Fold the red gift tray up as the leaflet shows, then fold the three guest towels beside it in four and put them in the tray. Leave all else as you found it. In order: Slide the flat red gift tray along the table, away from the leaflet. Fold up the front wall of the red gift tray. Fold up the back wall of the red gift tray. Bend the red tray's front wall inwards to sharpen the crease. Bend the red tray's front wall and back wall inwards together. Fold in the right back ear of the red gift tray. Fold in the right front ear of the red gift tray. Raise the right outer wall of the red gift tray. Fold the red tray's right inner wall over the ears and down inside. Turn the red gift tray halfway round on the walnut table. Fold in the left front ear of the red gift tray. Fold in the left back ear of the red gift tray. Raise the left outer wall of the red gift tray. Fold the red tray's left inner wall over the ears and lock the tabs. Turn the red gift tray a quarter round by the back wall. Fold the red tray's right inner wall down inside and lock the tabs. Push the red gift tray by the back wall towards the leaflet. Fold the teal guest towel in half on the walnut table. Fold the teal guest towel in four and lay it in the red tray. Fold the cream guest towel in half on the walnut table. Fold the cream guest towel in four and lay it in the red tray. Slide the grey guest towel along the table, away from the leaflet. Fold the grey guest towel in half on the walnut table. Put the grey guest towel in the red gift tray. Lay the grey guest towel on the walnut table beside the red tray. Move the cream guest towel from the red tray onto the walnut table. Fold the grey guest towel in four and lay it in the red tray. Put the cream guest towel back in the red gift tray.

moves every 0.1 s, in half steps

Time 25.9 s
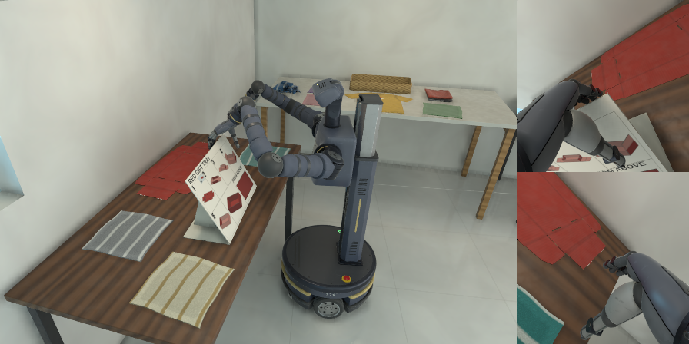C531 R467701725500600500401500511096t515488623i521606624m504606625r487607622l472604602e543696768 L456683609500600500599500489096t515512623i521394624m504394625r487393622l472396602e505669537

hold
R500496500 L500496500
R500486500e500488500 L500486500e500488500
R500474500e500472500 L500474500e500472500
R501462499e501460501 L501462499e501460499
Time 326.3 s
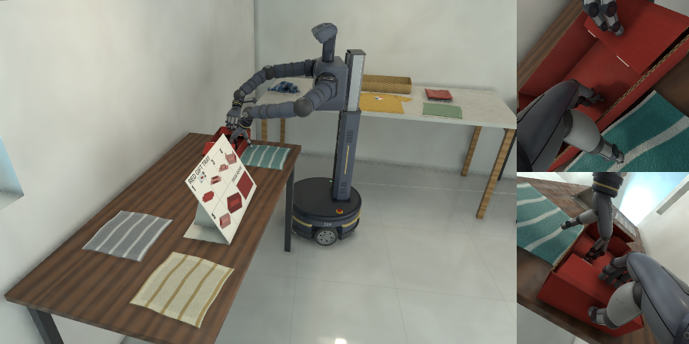C531 R460721743494596474479473406047t515516624i521577625m504579625r487578621l473579609e510664842 L471731703522597491590476463091t515507624i521404627m504399626r487399622l472399604e547658657

R499512499519500496500t502516498i500493500m501496500r500497500l500497500e498482472
R497514500517500495500t502522496i500490499m500495499r500496500l500497500e500486470 Lm500493499
R497514500517500495500t501513498i500493499m500496499e501490472
R499514499516500496500t500503500i500497500m500498500r500499500e500498473
R499516496514500498500
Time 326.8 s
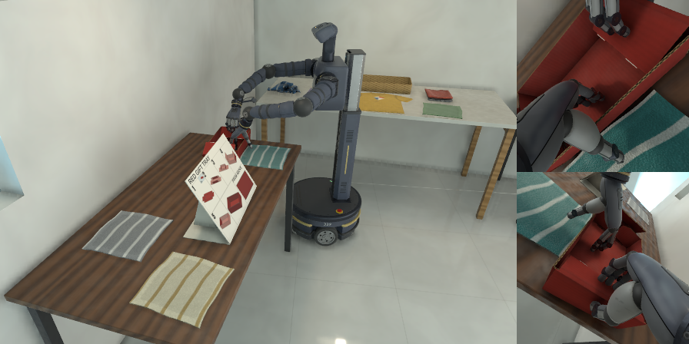C531 R460723744497599489478489403036t515523624i521573625m504576625r487573621l473575609e510660835 L471731703522597490590476463091t515507624i521404627m504398625r487399622l472399604e547657657

R499518499511500498500
R499518501511500498500t500504500i500497500m500498500r500496500l500496500e503506486
R497516503510500496500e503512486 Lm500494500
R498516504509500497500e502512490
R500516503507500499500e500510492
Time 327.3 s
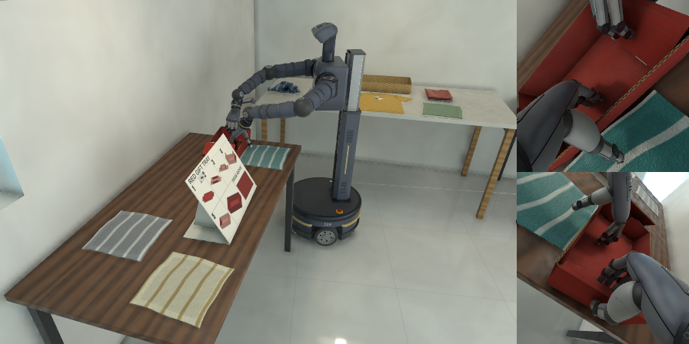C531 R461726745499600498478497403031t515526624i521571625m504574625r487570621l473572609e511661831 L471731703522597491590476463091t515507624i521404627m504399625r487399622l472399604e547657657

R500514503506500497500t500504499i500496499m500497500r500497500l500497500e500512492
R498512504e501514499
R498512504r500499500e501514504 Lm500494500
Ri500497500m500499500r500499500
Rt500503500i500497500m500499500l500499500
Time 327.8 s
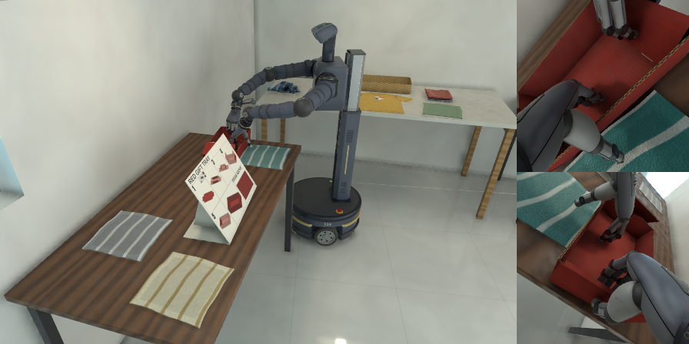C531 R461728745500600499478499403026t515528623i521568624m504571625r487568621l473569609e511663830 L471731703522597491590476463091t515507624i521404627m504399625r487399622l472399604e547658657

Ri500497500 Lm500495500
Rt500505500i500496500m500498500r500498500l500498500
Rt500506499i500495500m500497500
Rt500508498i500494499m500497499l500498500
Rt500509497i500493498m500496499r500498499l500498500
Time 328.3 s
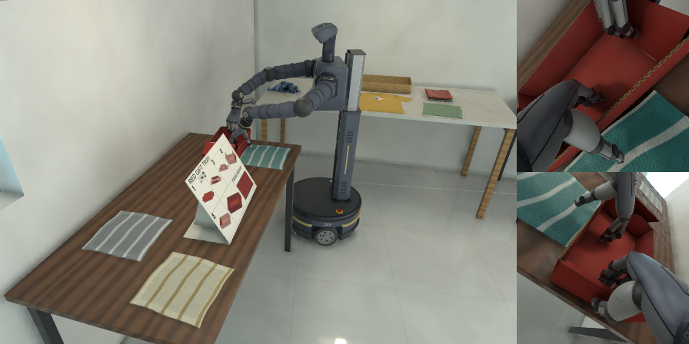C531 R461728746500600500477500403021t515531623i521566625m504568624r487566621l473567609e511663831 L471731703522597491590476463091t515507624i521404627m504399625r487399622l472399604e547658657

Rt501510497i500493498l500498500
Rt501510498i500493499m500497500
Rt501511497 Lm500495501
Rt501512496i500492498m500497499l500499500
R497504500t501515496i500491497m500496499l500498500
R499504501i499490497 Lm500495500
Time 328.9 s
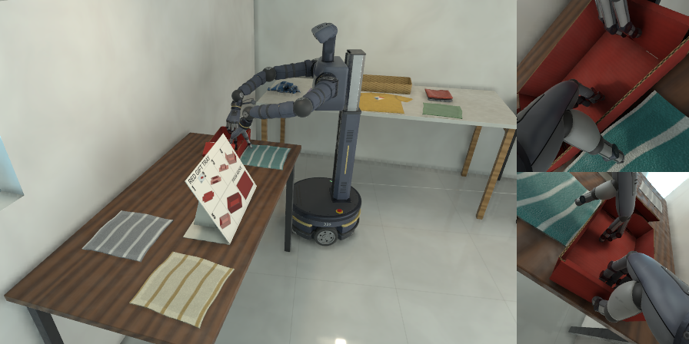C531 R461728746500600499477500403017t515533623i521564625m504565624r487565621l473564609e511663831 L471731703522597491590476463091t515507624i521404627m504399626r487399622l472399604e547658657

R500506503500498500500t501516495i499490497e501512507
Rt501518494i499488496m500495498e501516504
R498508504t501518494r500499500l500499500
R498508504t502519493i500487496m500494498e500512503
R498510504e501516504 Lm500495499
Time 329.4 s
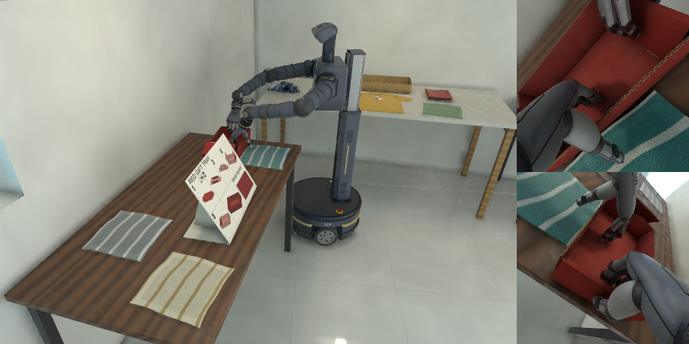C531 R461728746500600499478499402015t515534623i521564625m504565624r487565621l473562609e511666832 L471731703522597491590476463091t515507624i521404627m504399626r487399622l472399604e547657657

Rt502520492i500485495m500493498r500498500e503514506
R500510506t502521492
hold
Rt502523491i499483494m501492497r501497499
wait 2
R498508504
R499506501 Lm500496501
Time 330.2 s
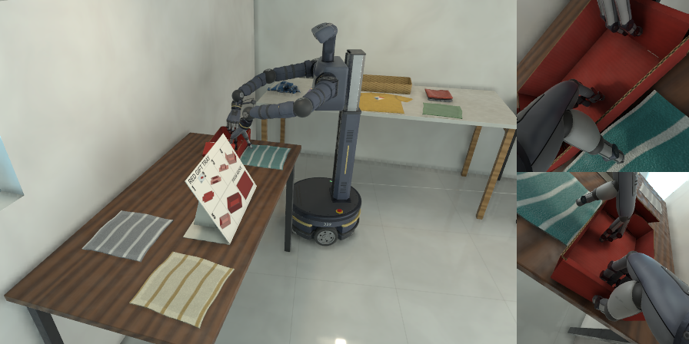C531 R461728746500600499478499402015t515535623i521564625m504565625r488564621l473562609e511667833 L471731703522597491590476463091t515507624i521404627m504399625r487399622l472399604e547658657

R499502501
R498500504
R498498504
R498496504
hold
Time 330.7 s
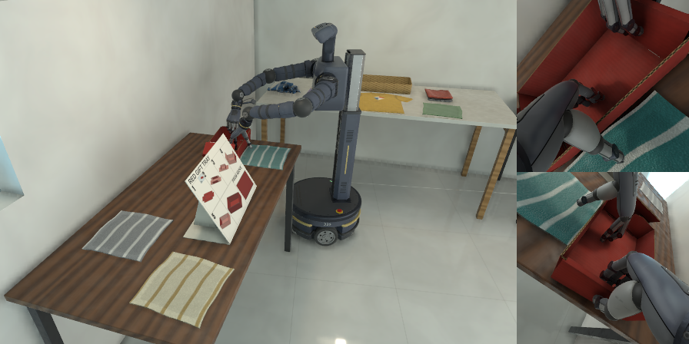C531 R461728747500600499478500402014t515535623i521564625m504565624r488564621l473562609e511667833 L471731703522597491590476463091t515507624i521403627m505400625r487399622l472399604e547658657

Rt502523491i499482494m500491497l499499500 Lm499495500
hold
hold
hold
hold
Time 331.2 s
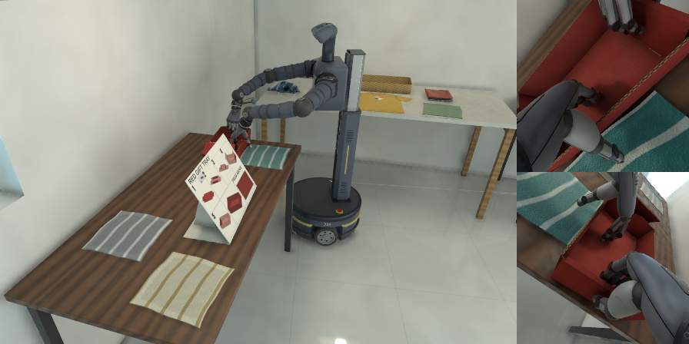C531 R461728747500600500478500402012t515536623i521563625m504563624r488563621l472561609e511667833 L471731703522597491590476463091t515507624i521403627m504399625r487399622l472399604e547658657

Rt502524490i499482494m501490497l500499500
Lm499495500
hold
Lm498495500
hold
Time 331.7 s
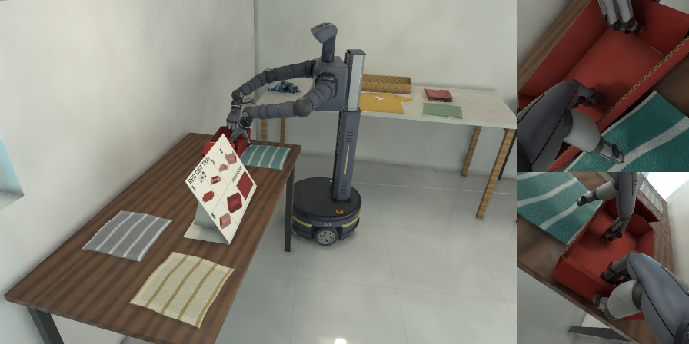C531 R461728747500600499478499402010t515536623i521561625m505562625r488562620l472561609e511667833 L471731703522597491590476462091t515507624i521403627m504399625r487399622l472399604e547658657

hold
hold
R500498500t502525490i500483494m500491496l500498500
hold
hold
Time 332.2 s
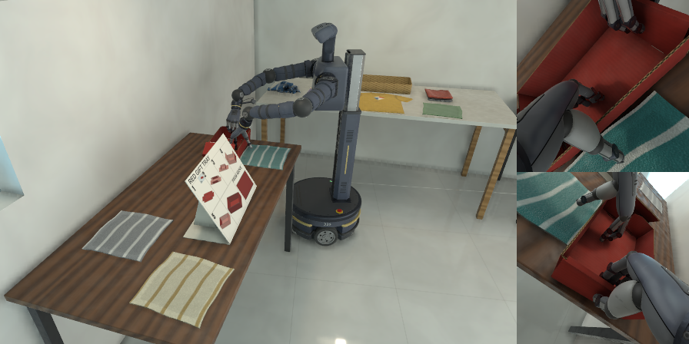C531 R461728747500600499478499402008t515537623i522560625m505561625r488562620l472559609e511667833 L471731703522597491589476462092t515507624i521403627m504399625r487399622l472399604e547658657

hold
Ri498484494m500491497l501498500
Rt501521491m500493497 Lm500496500
R500498497497500500500
R500498500493500501500
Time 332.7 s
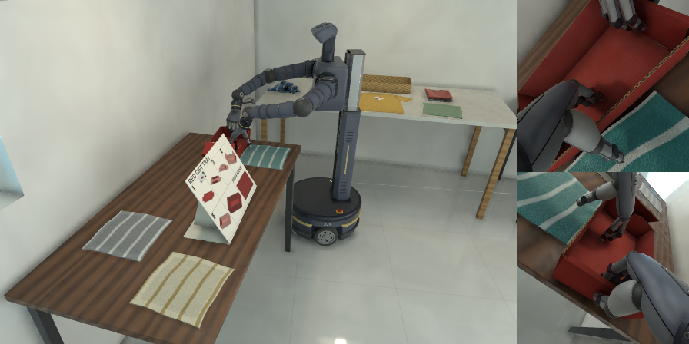C531 R461728747500600498478498402004t515539623i521557625m505558624r488562620l473558609e511667834 L471731703522597491590476463092t515507624i521403627m504399625r487399622l472399604e547658657

R501498501489500502500
R500496503489500502500
R500498503489500502500t502523490i499485494m500493497l501497499
R500498503489502502500t502524490m500492497
R500498503489502502500
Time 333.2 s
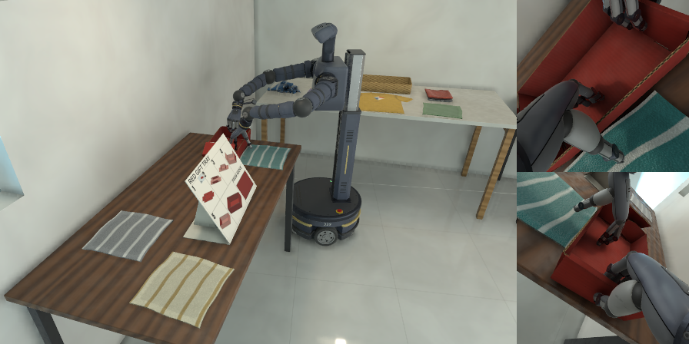C531 R461727747498599488478488403004t515539623i521557625m504558624r488562620l472559609e511670840 L471731703522597491590476463091t515507624i521403627m504400625r487399622l472399604e547658657

R498498504491500503500 Lm500495501
Rt502522490
Rt501520491i499485494m500493496
Rt501519492i499486494r500500501
Rt501518493
hold
R499498499503502500500i499487495r500499500
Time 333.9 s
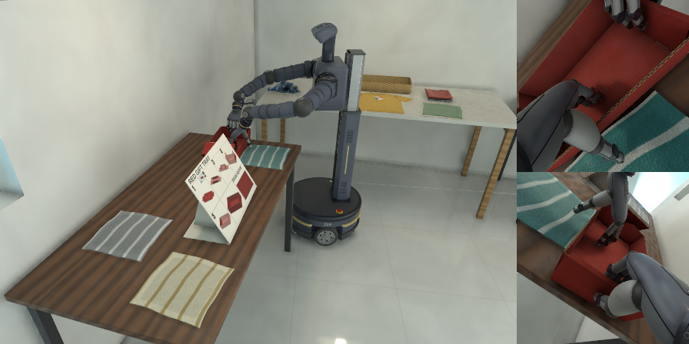C531 R461728748497599486479485403004t515539624i521558625m504558624r488562621l472559610e512671841 L471731703522597491590476463092t515507624i521403627m504399626r487399622l472399604e547658657

R497500497507502499500
R499502496511500498500 Lm499496500
R499502496513500496500
R499504496514500498500r500499500
R497504497514500498500
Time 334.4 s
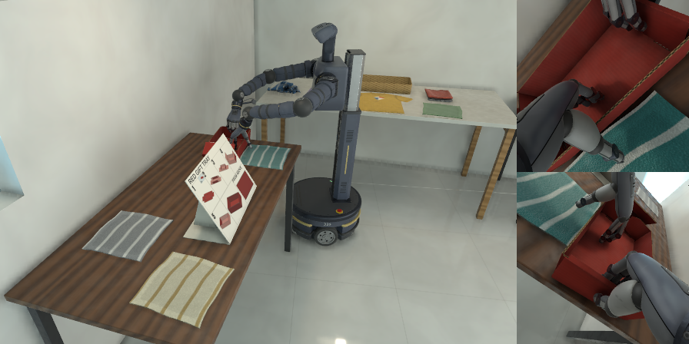C531 R461728747499600497479497402004t515538624i520557625m504558624r488560621l472558609e511668836 L471731703522597491590476463092t515507624i521402627m504399625r487399622l472399604e547658657

R497506497514500498500
R497506497513502496500
R497508497513502496500t502520492m501494498r500499500l500499500 Li500497499m500497500
R497508497514500498500e505504470
R499508499511500498500
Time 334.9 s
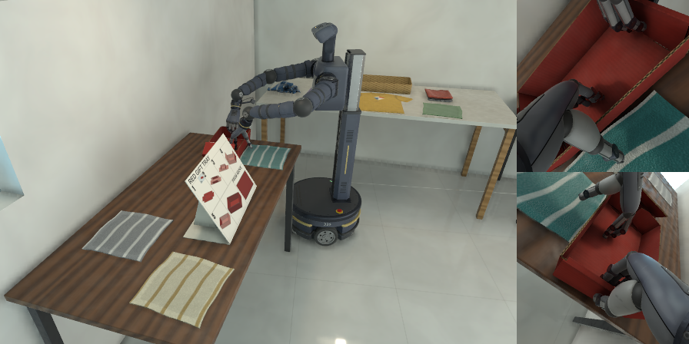C531 R461728747502600509478509403004t515538624i520557625m505557624r488559621l472556609e512666828 L471731703522597491590476463092t515507624i521403627m504398625r487399622l472399604e547658657

Lm500498500
Rt501520492r500499500l501499500
hold
Lt500502499i500495498m500495500r500497500l500498499
R500506500497500500500 L501502499500500500500i500494498
R499504501493500501500t501519493m500495498r500499500 L501488499501500504500
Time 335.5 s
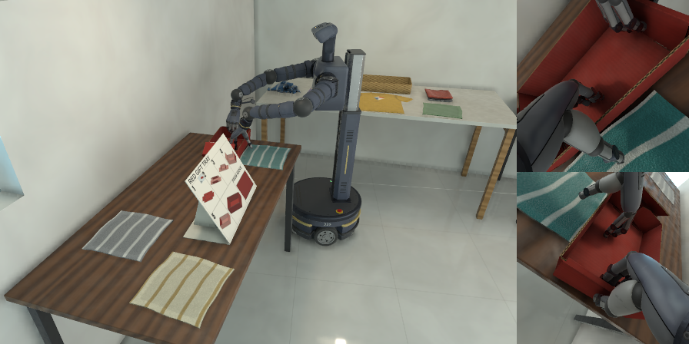C531 R461728747502600509478509403004t515538624i520557625m505557624r488558621l473556609e512667827 L471731703522597491590476463094t515508624i521402627m504397625r487397622l472398603e547657657

R500504503491500503500l500499500 L501466501504500510500t500503499i500493498m500493500r500497499l500498499
R500502503491500503500i500489496 L504446502506498516500t500501500i500495498m500501500r500499499l501500500
R501502504491500503500t501518493r500499500 L508436503509498519500t500503500i500494498m500501500r500497500l500498499
R501502504491500503500 L507434504509498522500m500501500
R501502501493500501500 L507442513510496523500
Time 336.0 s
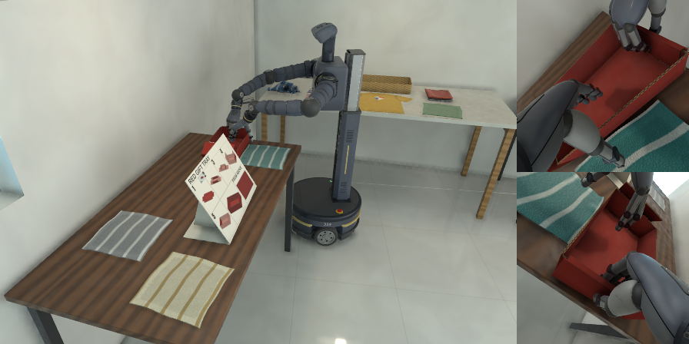C531 R461728747500600501478501402004t515538624i521557625m505557624r488558621l472556610e511668833 L472718704507600497593493463096t515512623i521395624m504394625r487393622l472396602e557656652

Rt501516494i499490496m500496498r500498499 L506452519510496523500
L510466523510496523500
L513478526509496524500
Rr500499500 L519488535508496523500
L525494542508496523500
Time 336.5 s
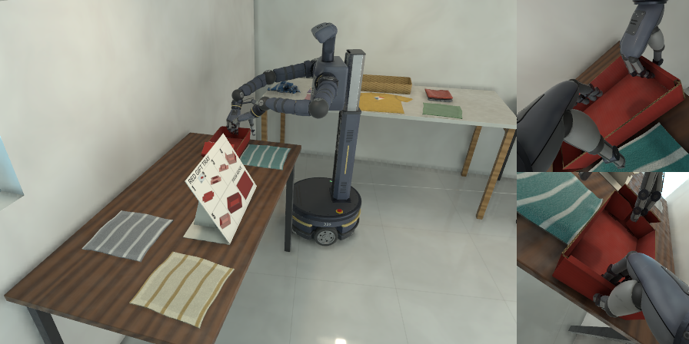C531 R461728747500600500478500402004t515538624i520557625m505557624r488558621l472556610e511669834 L474709711485599505593516467096t515513623i521394624m504393625r487393622l472395602e565656649

L521498532506498516500
L511500515504500507500
L500500503
hold
hold
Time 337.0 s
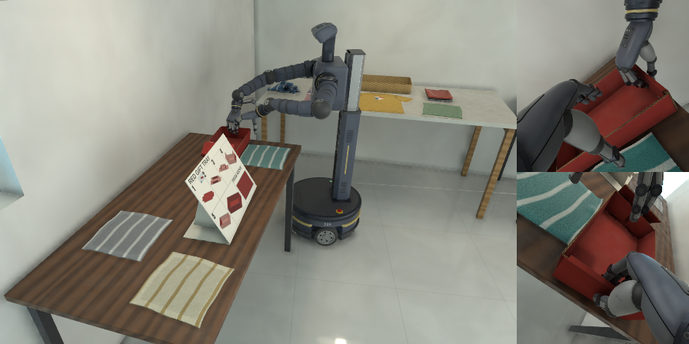C531 R461728747500600500478500402004t515538624i520557625m505557624r488558621l472556610e511669834 L476709715477597508592524468096t515513623i521394624m504393625r487393622l472395602e568657649

hold
Lt502499500i500499500
Lt524485503i501491496m500495500r500499499
Lt552455494i503478488m500483497r499490496l499498499
Lt558427476i504472482m500471490r498480490l495492494
Lt530412457i505470476m500464481r497475486l491486488
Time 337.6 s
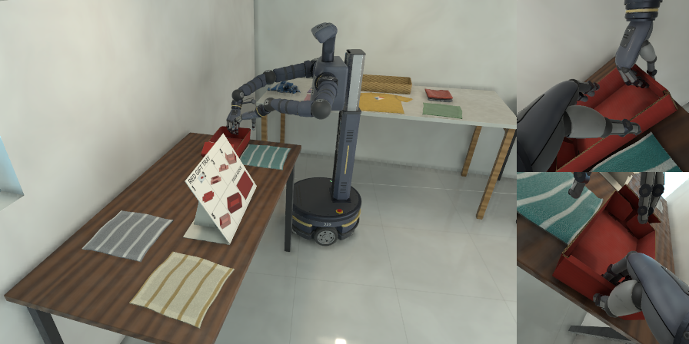C531 R461728747500600500478500402004t515538624i520557625m505557624r488558621l472556610e511669834 L476709715477597508592524468082t566473618i523376615m504376622r486383618l470393601e568657649

Lt490424457m500472481r497477485l490486486
Li502490489m501485488r497485489
Lt486485492i501497497m501496497l497495494
Lt495500503i501504504m500514511r499500500l499497496
Lt494509511i502515512m500563522r502535518l500510507
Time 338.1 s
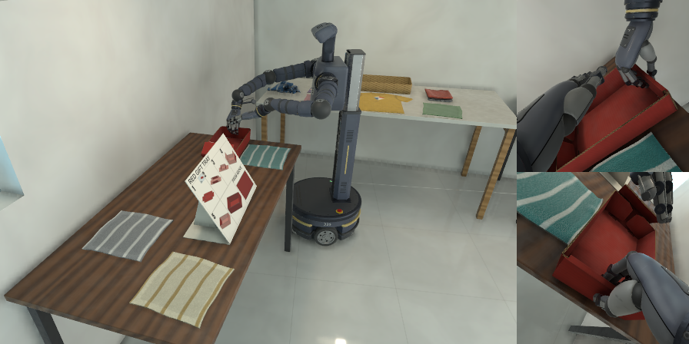C531 R461728747500600500478500402004t515538624i520557625m505557624r488558621l472556610e511669834 L476709715477597508592524468029t560400577i527360602m505352607r482360602l462382591e568657649

Lt486515515i502525518m500603491r506586507l507551513
Lt477519514i502519513m501590449r507597463l515578485
Lt479514508i501512506r505563439l514566455
Lt487506502i500509504l511526453
Lt495503500l504503477
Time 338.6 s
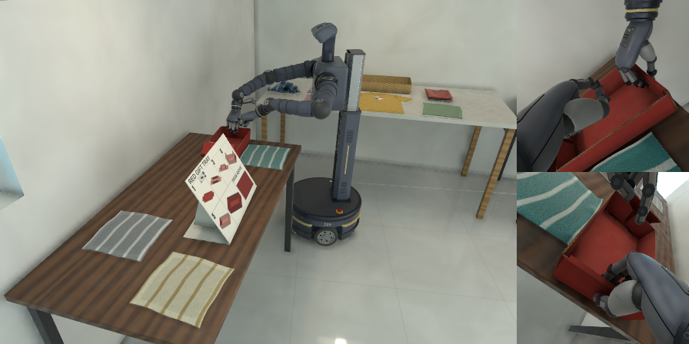C531 R461728747500600500478500402004t515538624i520557625m505557624r488558621l472556610e511669834 L476709715477597508592524468000t533420595i529387620m505461570r490463564l477464563e568657649

Lt500502500m500499494r500499495
Ri500489496r500498499l500498499 L504502504t501502501l500500496
L514510517501498504500t500502501l500499497
L522518529503498506500t500501500
L526520536503498506500
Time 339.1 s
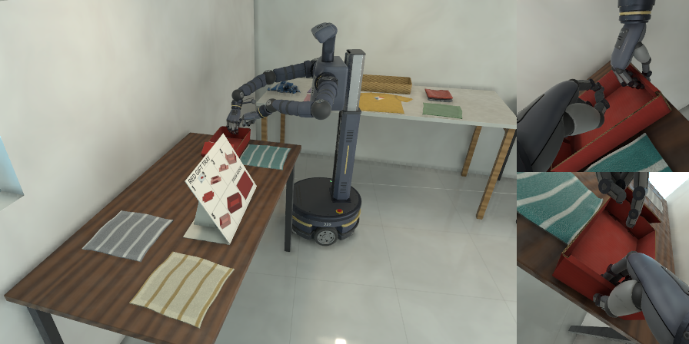C531 R461728747500600500478500402004t515538624i521557625m505557624r488557621l472556609e511669834 L479711718475596508591527469000t533422595i529390622m505460564r490462559l478462555e568658649

L524518538501498507500e489504502
L521518538503500509500e487504504
L518518537503500509500
L517520539503500506500
L516520540503500503500
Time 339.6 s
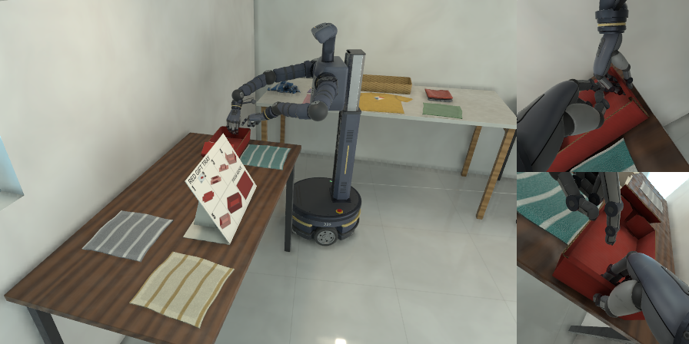C531 R461728747500600500478500402004t515538624i521557625m505557624r488557621l472556609e511669834 L484716729468594510590533471000t533422594i529390622m505460564r490462559l478462555e564660650

L514520542
L511516536
L505508520
L503504506
hold
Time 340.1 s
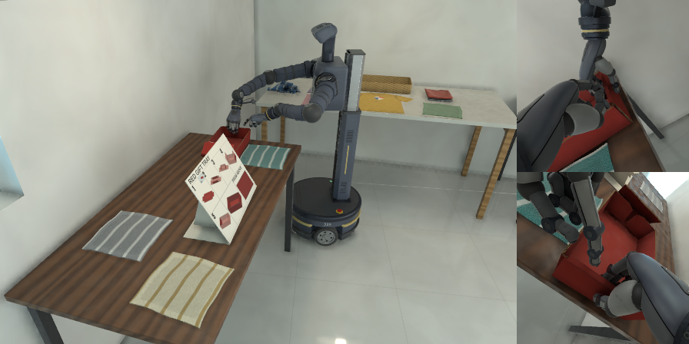C531 R461728747500600500478500402004t515538624i521557625m505557624r488557621l472556609e511669834 L486719736468594511589534471000t533422594i529390622m505460564r490462559l478462555e558663652

hold
Rt500514495i500491496m500497499l501498500 L500506500
Rt500513496i500492497r500499500 L499514501
Rt500511496i500493497m500498499 L500516503
Rt500510496l501499499 L500514500
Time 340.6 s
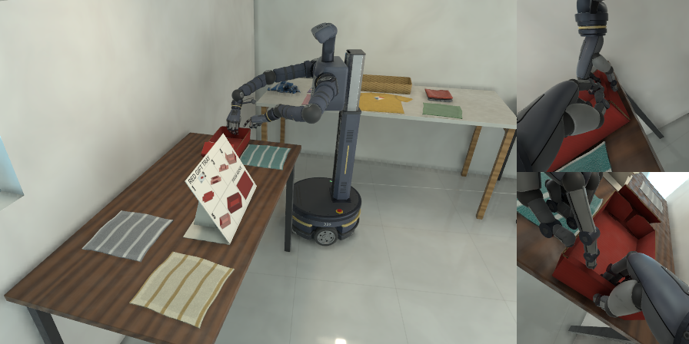C531 R461728747500600500478500402005t515537624i521557625m504557624r488557621l472556610e511669834 L486721736468594511589534471000t533422594i529390622m505460564r490462559l478462555e557664652

Rt500510497i499494498 L500514500
Rt500509497m500499499 L500514500
L500514500
Ri500494498m500499500l500499500 L500516500
L500516500
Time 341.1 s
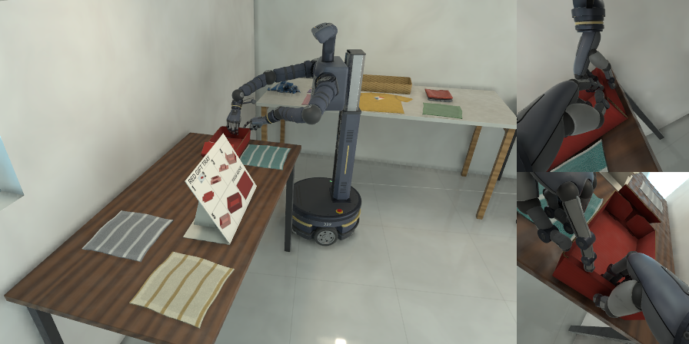C531 R461728747500600500478500402005t515537624i521557625m504558624r488557621l472556609e511669834 L486724736467594511589535471000t533422594i529387620m505460564r490462559l478462555e557665653

L500514500i500504501
Rt500508498i500494498m500498499 L499514499497498497500i500505502
Li500506502
Li500505502
Li499506503
hold
L497514500i499507503
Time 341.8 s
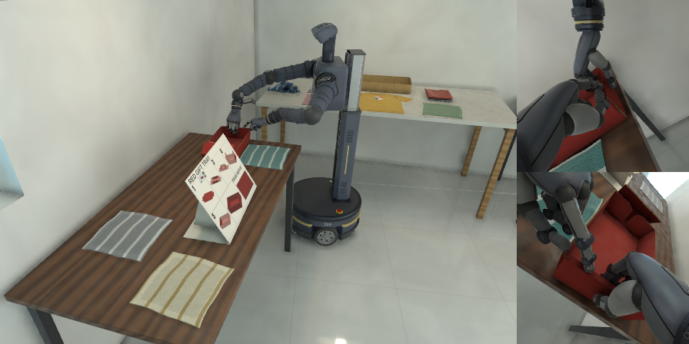C531 R461728747500600500478500402006t514537624i521558625m504558624r488558621l472557609e511669834 L486725736465593511589537472000t533422594i529386620m505460564r490462559l478462555e557666653

L497516500i499509503
L499520499497500494500i499510504
L499522499
Li500510504
Li500512504
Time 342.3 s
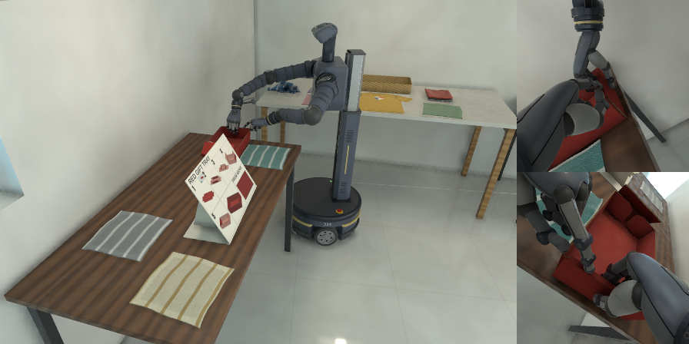C531 R461728747500600500478500402006t514537624i521558625m504558624r488558622l472557609e511669834 L486725736464592512588538471000t533422594i529385619m505460564r490462559l478462555e558666653

Li500513505
Li499513505
Rt501506498i500496498 Li499513505
Rt500502500i500499500m500499500r500499500l500499500 Li499515505
Rt500499500i500501500m500501500r500501500l500501500 Li499516505
Rt500498500i500502500m500502500r500502500l500502500 Li499517505
Rt500497500i500503500m500504500r500504500l500503500
Rt500496500i500504500m500505500r500505500l500505500 Li499517505
Rt501489500i500510500m500510500r500510500l500510500
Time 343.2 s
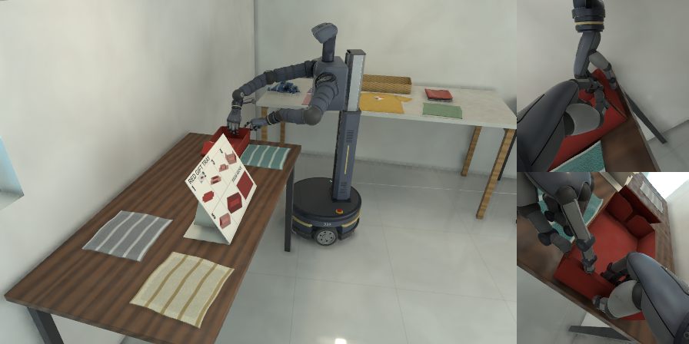C531 R461728747500600500478500402013t514534624i521561625m504562624r488562622l472560610e511669834 L486725736463592512588538471000t533422594i529388620m505460564r490462559l478462555e558666653

Rm500507501r500509500 Li499517505
Rm500505501l500509500 Li499518506
Rl501506500
Li499519506
hold
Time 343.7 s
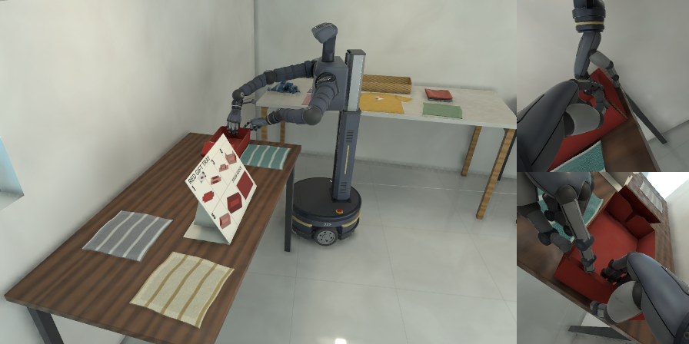C531 R461728747500600500478500402031t515524624i521570625m504570625r488570622l473573610e511669834 L486725736463592512588539472000t533422594i529388621m505460564r490462559l478462555e558666653

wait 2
Li498519505
hold
R494504500 Li498520505
hold
Li498520505
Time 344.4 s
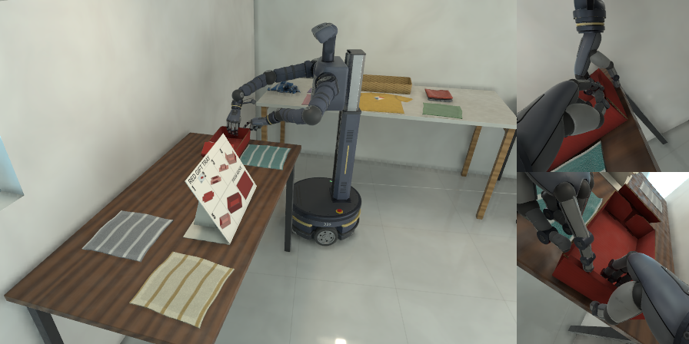C531 R461728747500600500478500402031t515524624i521570625m504570625r488570622l473573610e511669833 L486724736463592512588539472000t533422594i529389621m505460564r490462559l478462555e558666653

hold
hold
L501514499
L503506497i499520505
L501496499
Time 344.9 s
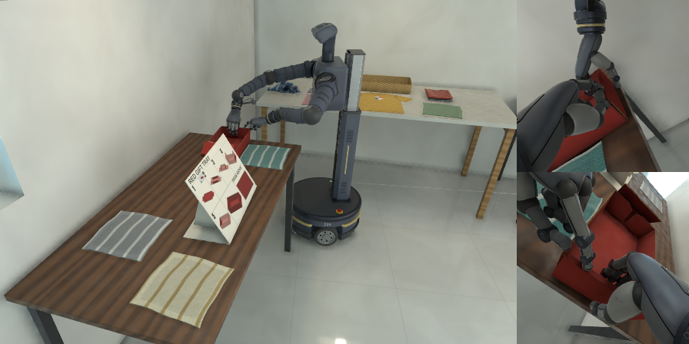C531 R461728747500600500478500402031t515524624i521570625m504570625r488570622l473573610e511669833 L486724736465593512588537472000t533422594i529392622m505460564r490462559l478462555e558666653

L503488497
L503480497
L501476499i498513502
L500482500i498507501
Li500491498
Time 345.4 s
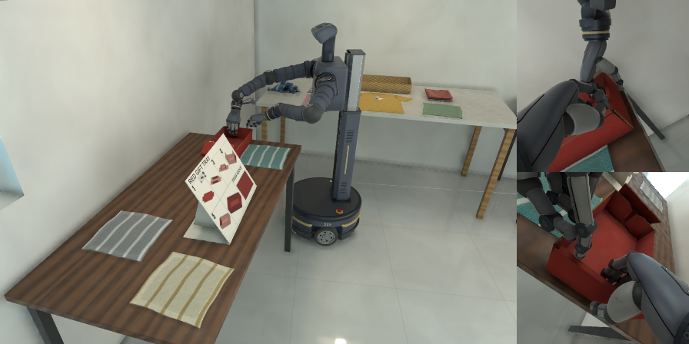C531 R461728747500600500478500402031t515524624i521570625m504570625r488570622l473573610e511669833 L486719736467594511589534471000t533422594i527411626m505460564r490462559l478462555e558663652

Li501485497
Li501486497
R501498501t500499500i500501500m500501500r500501500l500501500 L501496499i501489497
R501482501 L509478492i501493498
R500464500t500498500m500502500r500501500l500501500 L515460484
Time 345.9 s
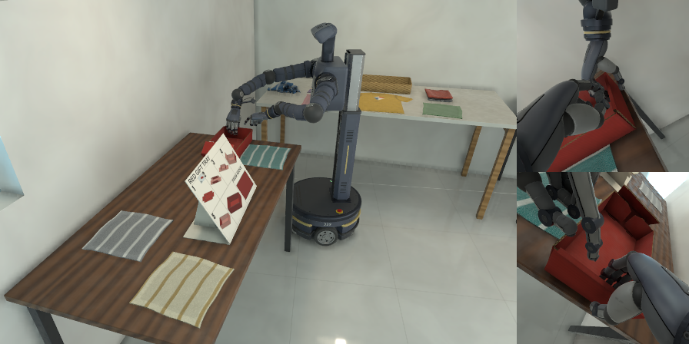C531 R461726747500600500478500402032t515523624i521571625m504570625r488571622l473573610e511669834 L487716735468594510589534471000t533422594i529391622m505460564r490462559l478462555e559662652

R501456499r500501500 L518454478501506501500
R503456500t500498500i500501500m500502500r500502500l500502500 L519458474501512501500
R500452500r500501500 L518464470501518501500
R499452501t500498500i500502500r500501500 L518468470503522503500
R499456501m500501500r500501500e498468504 L518470470504524504500
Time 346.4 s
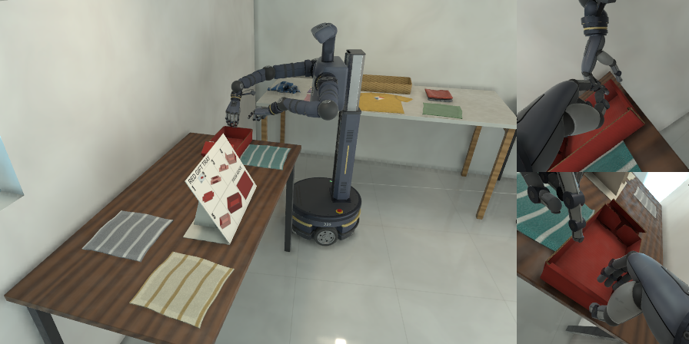C531 R461713747500600500478500402036t515521624i521572625m504573625r488573622l473575610e510662835 L492705727467593517584536459000t533422594i529390622m505460564r490462559l478462555e576657647

R501462501500502500500l500501500 L518470467503526506500
R501470499500512500500 L517472465501526504500
R504480496500520500500t500499500i500501500m500501500r500501500 L515476467503524503500
R504486493500524500500 L514482468503522503500
R506488489500524500500 L515486467501522504500e538502500
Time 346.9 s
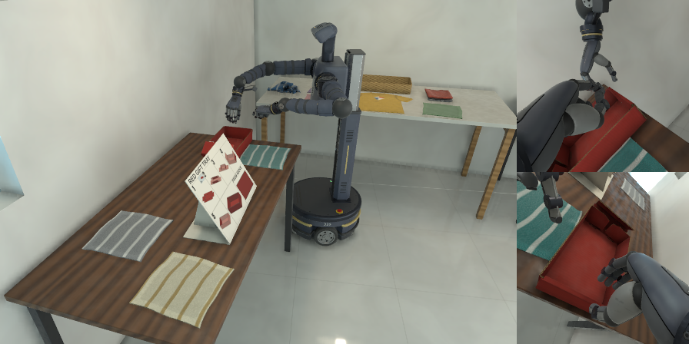C531 R461707746500600500464500407039t515520624i521574625m504574626r488574622l473576610e510655837 L497699719468591525572541443000t533422594i529390622m505460564r490462559l478462555e591655646

R509488486500524500500m500501500r500501500l500501500 L511488474501518504500e530506500
R512488483500526500500 L506492486503510503500e513504499
R515490481500528500500t500499500i500501500r500501500l500502500e500482492 Le503502500
R515494478500528500500e501498486
R513496479499522499500e501502486
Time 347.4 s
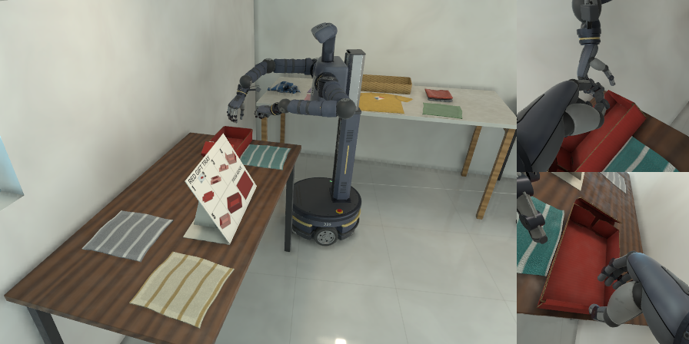C531 R465704741500600500443500418041t514519624i521575625m504575626r488575622l473578610e510651835 L498698716468591528567543439000t533422594i529390622m505460564r490462559l478462555e596656646

R509498489500512500500e502500496
R501500499500504500500
hold
hold
hold
R501498499
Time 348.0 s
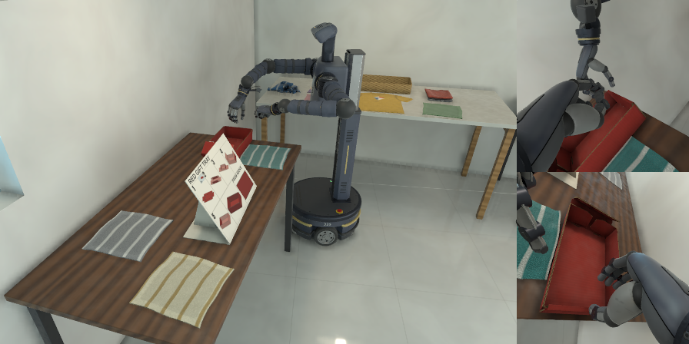C531 R465704740500600500440500420041t514519624i522575625m504575626r488575622l473578610e510651834 L498698716469591528567542439000t533422594i529390622m505460564r490462559l478462555e596655646

R503496500
R504496502
hold
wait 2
Lt499501501
R500500500 Lt499511513i498501501m500502509r500501503
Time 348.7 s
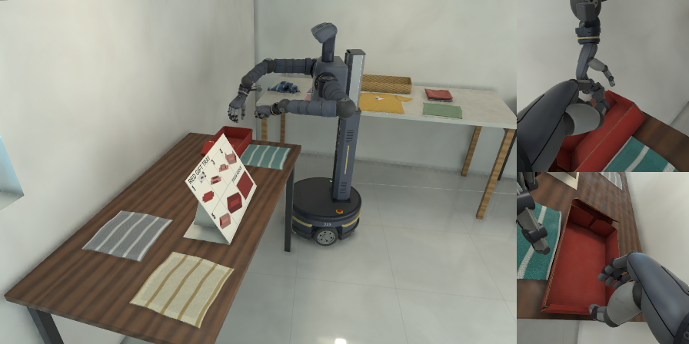C531 R466704740500600500440500420041t514519624i522575625m504575626r488575622l473578610e510651835 L498698716469591528567542439000t533422594i529390622m505460564r490462559l478462555e596655646

Lt495536528i495502502m500494535r500503522l502505508
Lt490563530i493503502m499469554r498483552l500499534
Lt486574517i494504502m499435549r497446559l496469552
Lt486557502m499441526r497430538l491437540
Lt491532495r499453511l492438514
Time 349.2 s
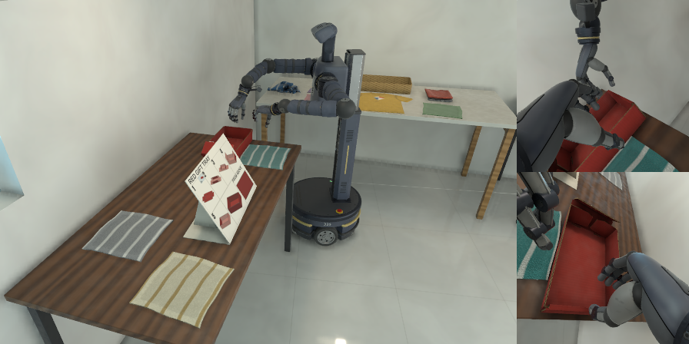C531 R466704740500600500440500420041t514519624i522575625m504575626r488575622l473578610e510651835 L498698716469591528567542439085t519500626i521394624m504406626r487418624l474436609e596655646

Lm500487499r500481499l499465496
Lr500491498l501487494
Ll501493496
R500500503 B500500501
R498500504 L501500499 B500500503
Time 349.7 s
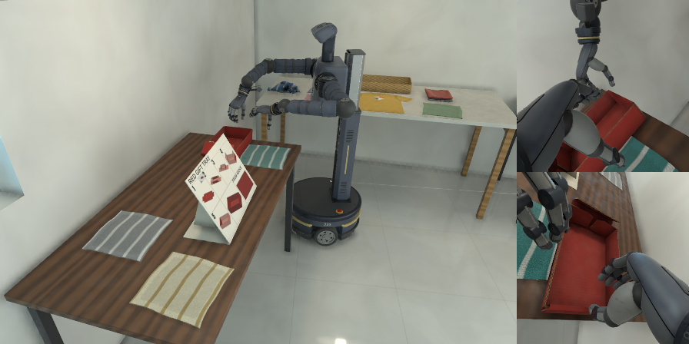C531 R466704740500600500440500420041t514519624i522575625m504575626r488575622l473578610e510651835 L498698716469591528567542439096t515512623i521395624m504394625r487394622l472399604e596655646

R498500504500502500500 L503500497500498500500 B500500505
R500500506 L504500496 B500500507
R500500508 L504500493 B500500508
R495500513500502500500 L503500494500498500500 B500500509
R495500515500504500500 L503500494 B500500511
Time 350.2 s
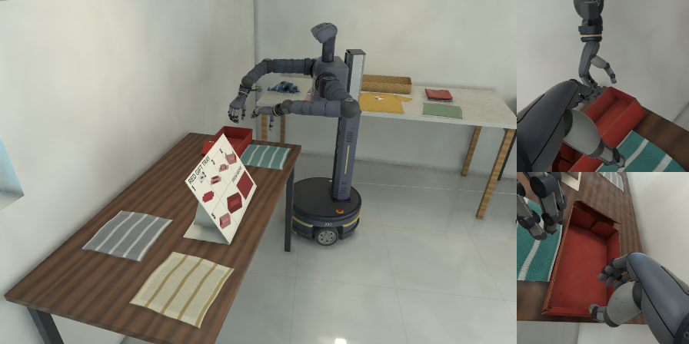C531 R466704739500600500441500419041t514519624i522575625m504575626r488575622l473578610e509651834 L500698712467591527569542442096t515512623i521395624m504394625r487394621l472398603e601655646

R495500518500504500500 L504500496 B500500512
R494498520500504500500 L504500496 B500500514
R494498522500504500500 L504500496500498500500 B500500515
R493500525500504500500 L504500496 B500500517
R492500529500506500500 L504498496 B500500517
